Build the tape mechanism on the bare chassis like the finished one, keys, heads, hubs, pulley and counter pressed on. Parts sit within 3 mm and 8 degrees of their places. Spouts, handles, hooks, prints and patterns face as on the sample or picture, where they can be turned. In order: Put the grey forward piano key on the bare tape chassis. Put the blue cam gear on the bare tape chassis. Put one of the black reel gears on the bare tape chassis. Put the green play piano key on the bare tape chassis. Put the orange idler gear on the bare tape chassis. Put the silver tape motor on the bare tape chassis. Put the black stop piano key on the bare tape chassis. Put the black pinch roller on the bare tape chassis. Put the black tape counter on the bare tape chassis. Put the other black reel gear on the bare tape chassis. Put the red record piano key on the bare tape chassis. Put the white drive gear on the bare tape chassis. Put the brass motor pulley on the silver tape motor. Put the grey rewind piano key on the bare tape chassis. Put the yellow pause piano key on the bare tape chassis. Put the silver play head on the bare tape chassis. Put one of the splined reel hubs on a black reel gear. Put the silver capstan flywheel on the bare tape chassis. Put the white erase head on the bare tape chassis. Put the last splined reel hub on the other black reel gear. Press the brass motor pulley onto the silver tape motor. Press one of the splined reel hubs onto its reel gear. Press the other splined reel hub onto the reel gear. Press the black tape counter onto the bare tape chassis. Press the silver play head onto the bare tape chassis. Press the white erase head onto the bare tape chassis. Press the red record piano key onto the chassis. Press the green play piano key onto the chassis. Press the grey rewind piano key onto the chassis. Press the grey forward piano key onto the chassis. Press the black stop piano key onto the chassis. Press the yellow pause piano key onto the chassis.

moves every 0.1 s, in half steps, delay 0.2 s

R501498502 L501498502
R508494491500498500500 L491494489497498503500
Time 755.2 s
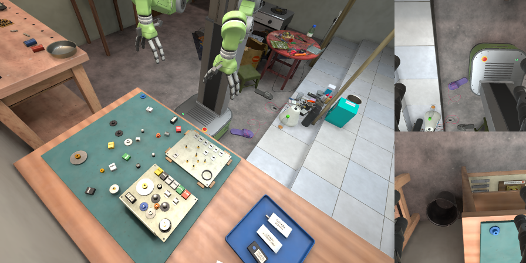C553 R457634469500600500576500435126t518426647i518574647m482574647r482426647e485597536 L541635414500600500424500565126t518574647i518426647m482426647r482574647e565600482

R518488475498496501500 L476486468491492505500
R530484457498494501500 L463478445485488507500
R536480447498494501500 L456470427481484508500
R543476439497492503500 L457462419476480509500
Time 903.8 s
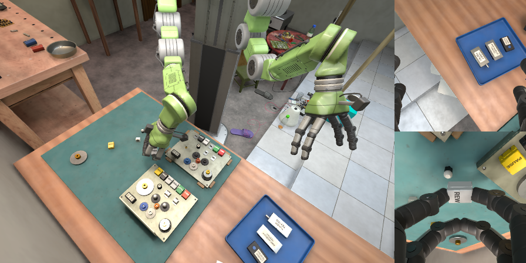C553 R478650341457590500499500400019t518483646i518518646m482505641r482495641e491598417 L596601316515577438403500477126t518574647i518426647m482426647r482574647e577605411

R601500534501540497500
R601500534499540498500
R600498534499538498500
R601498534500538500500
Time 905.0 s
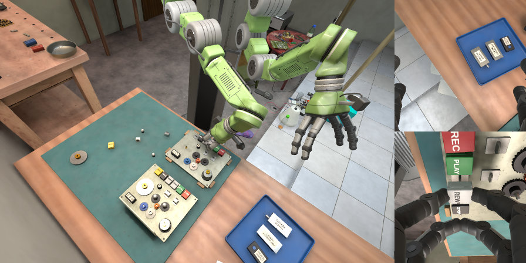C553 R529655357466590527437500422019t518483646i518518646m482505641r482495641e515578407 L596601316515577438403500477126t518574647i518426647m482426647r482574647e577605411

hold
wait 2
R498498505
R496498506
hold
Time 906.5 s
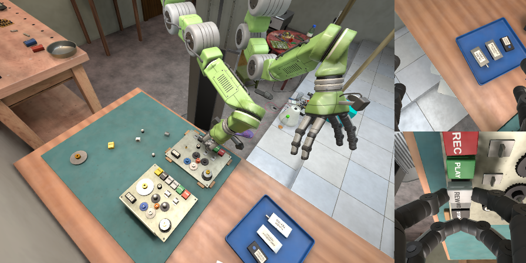C553 R528657357467591526439500421019t518483646i518518646m482505641r482495641e515581408 L596601316514577438403500477126t518574647i518426647m482426647r482574647e577605411

R496520508
R496518508
hold
hold
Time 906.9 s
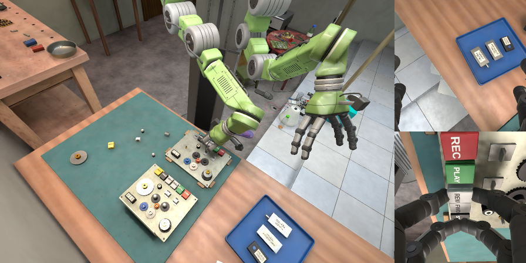C553 R528659357467591525439500421019t518483645i518518646m482505641r482495641e515582408 L596601316514577438403500477126t518574647i518426647m482426647r482574647e577605411

hold
Rt500514495i500479492m500488494r500512494
Rt500499500i500499500m500499500r500501500
Ri500501500m500501500r500499500
Rt500499500i500501500m500501500r500499500
Rt500498500i500501500m500501500r500499500
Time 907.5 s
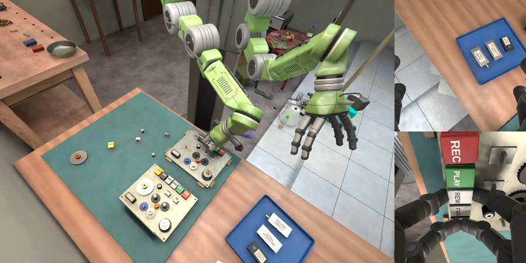C553 R528659357467591525439500421022t518482646i518520646m482506642r482494642e515582408 L596601316514577438403500477126t518574647i518426647m482426647r482574647e577605411

Rt500498500i500502501m500502500r500498500
Rt500493500i500506501m500512502r500488502
Rt500494501i500508501m500514503r500486503
Rt500497501i500509501m500513503r500487503
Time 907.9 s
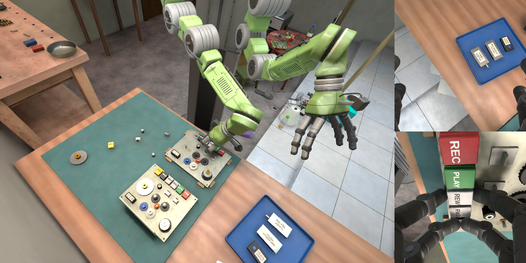C553 R528660357467591525439500421027t518478646i518520646m482510643r482490643e515582408 L596601316514577438403500477126t518574647i518426647m482426647r482574647e577605411

Ri500509502m500510503r500491503
R496494506
R495478504i500509502r500497501
R475466502501494502500
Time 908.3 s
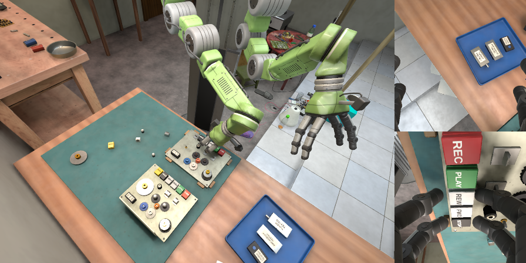C553 R528659358467591525439500421034t518475647i518525646m482524646r482476646e515582408 L596601316514577438403500477126t518574647i518426647m482426647r482574647e577605411

R443462501500484500500i500501500
R411472502500476500500i500496500
R394484502500474500500i500495500
R389494500501474502500
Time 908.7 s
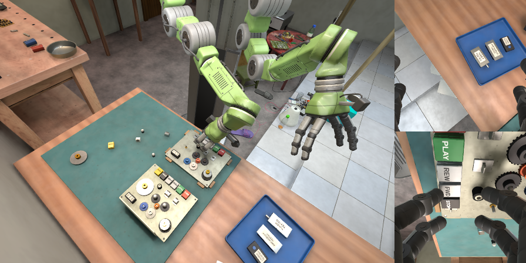C553 R518653357465591522447500415039t518475647i518530647m482525647r482475647e508582413 L596601316514577438403500477126t518574647i518426647m482426647r482574647e577605411

R389498498501474502500
R389500498501474502500
R391500499501474502500
R389498500501472502500
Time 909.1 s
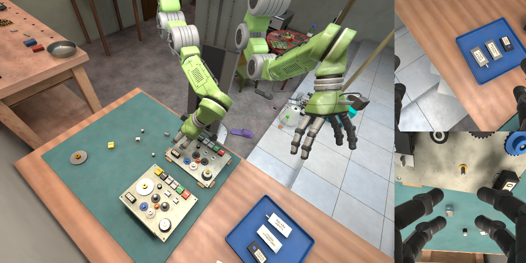C553 R495652356461591515464500407036t518475647i518526647m482525647r482475647e497590420 L596601316514577438403500477126t518574647i518426647m482426647r482574647e577605411

R389498500501472502500
R389500498500474500500
R390500497500474500500
R390498497499472503500
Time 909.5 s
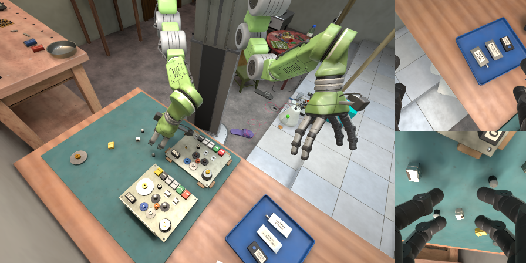C553 R473652355459591508482500402036t518475647i518526647m482525647r482475647e487598427 L596601316514577438403500477126t518574647i518426647m482426647r482574647e577605411

R391498499499472503500
R391500499501472502500
R391500499500474500500
R393502498498474501500
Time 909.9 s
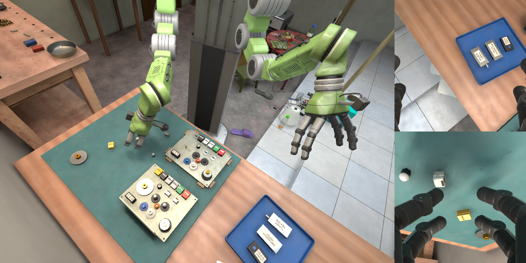C553 R450652354458591500501500400036t518475647i518526647m482525647r482475647e478604431 L596601316514577438403500477126t518574647i518426647m482426647r482574647e577605411

R397504499498474501500
R419512499501478502500
R451520501501486502500
R481522500
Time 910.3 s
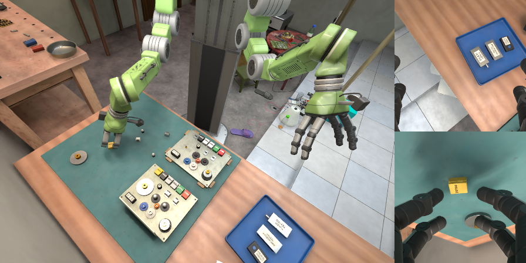C553 R430654353459591493519500402036t518475647i518526647m482525647r482475647e471607433 L596601316514577438403500477126t518574647i518426647m482426647r482574647e577605411

R496512501498498501500
R501502502
hold
hold
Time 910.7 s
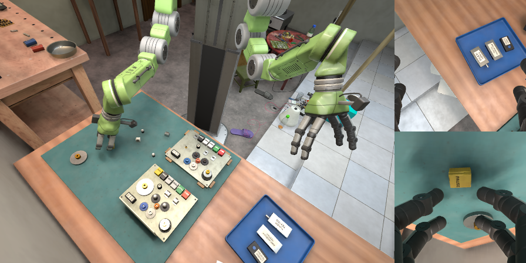C553 R427657352459591491521500402036t518475647i518526647m482525647r482475647e470608433 L596601316515577438403500477126t518574647i518426647m482426647r482574647e577605411

hold
hold
R502500499
hold
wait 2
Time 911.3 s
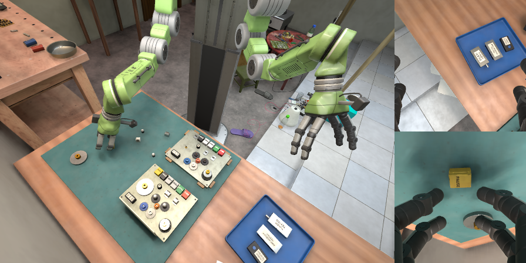C553 R427657352459591491521500402036t518475647i518526647m482525647r482475647e470608433 L596601316515577438403500477126t518574647i518426647m482426647r482574647e577605411

R501506502500498500500
R501514502
R501520504500498500500
R499522504500498500500
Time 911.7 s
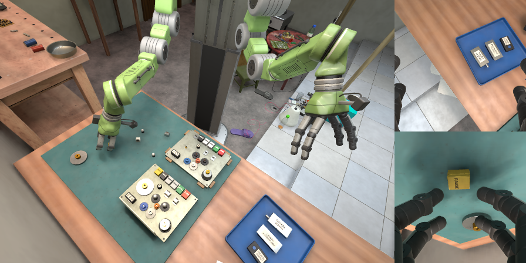C553 R428658352459591491522500402036t518475647i518526647m482525647r482475647e470609433 L596601316515577438403500477126t518574647i518426647m482426647r482574647e577605411

R499520503
R499514503
R501506502
hold
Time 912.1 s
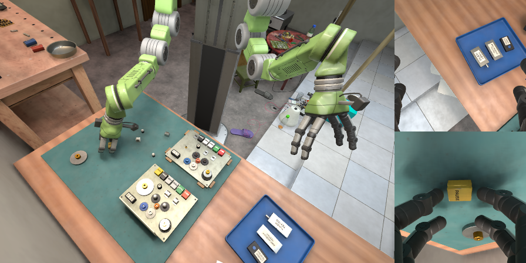C553 R428662352459591491523500403036t518475647i518526647m482525647r482475647e470610433 L596601316515577438403500477126t518574647i518426647m482426647r482574647e577605411

Ri500499499
hold
Rt500503500i500496500m500497500r500503500
Rt500508500i500491500m500491500r500509500
Rt500503499i500497499m500496499r500504499
Rt500512496i500484494m500483494r500517494
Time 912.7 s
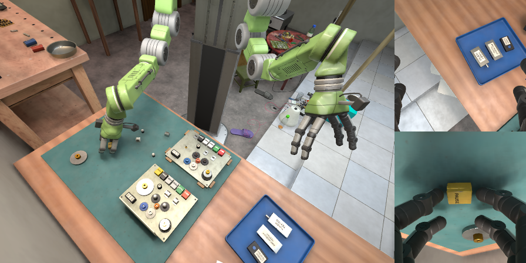C553 R428663352459591491523500403032t518476647i518524647m482524647r482476647e470610434 L596601316515577438403500477126t518574647i518426647m482426647r482574647e577605411

Rt500520491i500472487m500472486r500528486
Rt500520492m500474488r500526488
R501496502t500520492i500473488m500484493r500516493
R503482503498502501500i500472488
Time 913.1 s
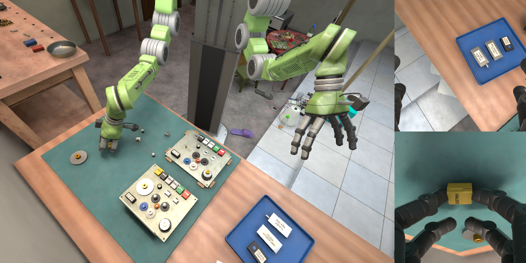C553 R428663352459591491523500403020t518482645i518518645m482505640r482494641e470610434 L596601316515577438403500477126t518574647i518426647m482426647r482574647e577605411

R512468504498506501500t500520491i500471487m500485492r500516492
R539462509500516500500t500521491i500470486m500484491
R569464515500524500500i500469485m500483490r500517490
R592474520500528500500t500523489i500467483m500481489r500519489
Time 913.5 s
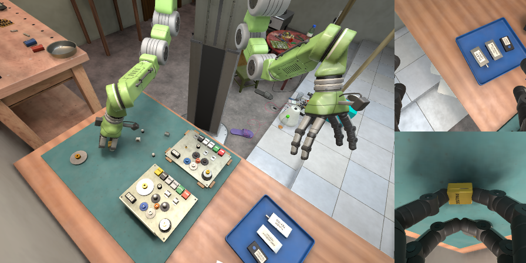C553 R430659353459591491520499402020t518482646i518518645m482505641r482495641e471609434 L596601316515577438403500477126t518574647i518426647m482426647r482574647e577605411

R601484521500530500500t500525488i500464481m500478487r500522487
R604492522502532499500t500526487i500463480m500477486r500523486
R604496522502534499500
R606498521502532499500
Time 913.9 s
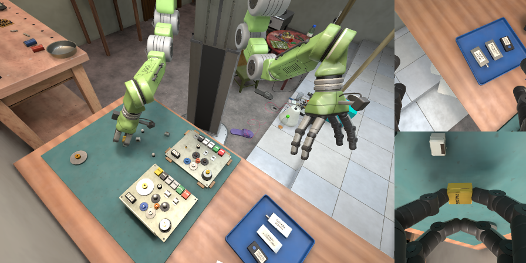C553 R448654356457590499500499400019t518483646i518518645m482505641r482495641e479605434 L596601316515577438403500477126t518574647i518426647m482426647r482574647e577605411

R606498521500532500500
R606498521500532500500
R604498524501532497500
R604498524501532497500e539472478
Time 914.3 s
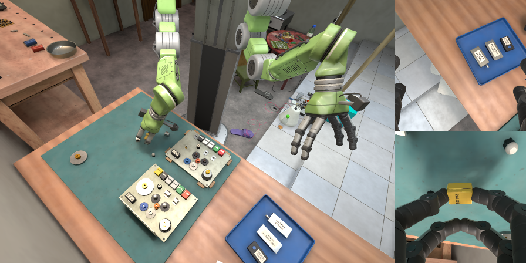C553 R470654361458590509478499402019t518483646i518518645m482505641r482495641e487599431 L596601316515577438403500477126t518574647i518426647m482426647r482574647e577605411

R604498522499532498500e539482479
R606498521500532500500e542484476
R604498522499532498500e542480476
R597498520499530498500
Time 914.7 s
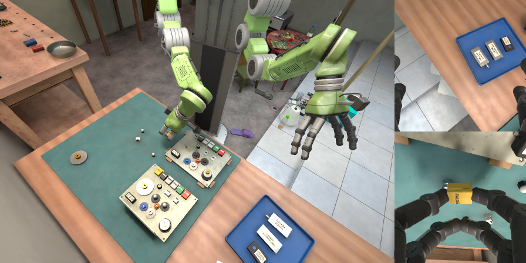C553 R492654365461590518457499410019t518483646i518518645m482505641r482495641e495594427 L596601316515577438403500477126t518574647i518426647m482426647r482574647e577605411

R585500518499528498500
R558506513502520499500
R531510508501510497500
R510508505499504498500
